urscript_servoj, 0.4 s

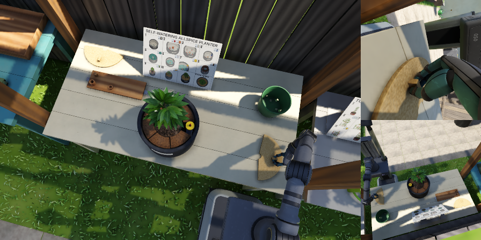R joints 0 76 -24 64 34 92 136, 429 -41 25, -2 51 -86, -100 -3 0, 9, tips 13 27 105, 18 48 105, 4 48 105. Torso joints 576. Base. Camera 129 411 1395, 27 7 -96, 25 -97 0
servoj([0.0058, 1.3330, -0.4136, 1.1221, 0.5982, 1.6124, 2.3780])
rq_move(227)
set_thumb([0.013, 0.027, 0.105])
set_index([0.018, 0.048, 0.105])
set_middle([0.004, 0.048, 0.105])
set_torso([0.576])
set_base([0.000, 0.000, 0.0000])

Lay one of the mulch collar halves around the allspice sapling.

servoj([-0.0539, 1.1633, -0.4366, 1.3065, 0.5595, 1.6119, 2.3446])
rq_move(255)
set_thumb([0.014, 0.038, 0.102])
set_index([0.017, 0.041, 0.103])
set_middle([0.004, 0.044, 0.103])
set_base([0.000, 0.000, -0.0006])
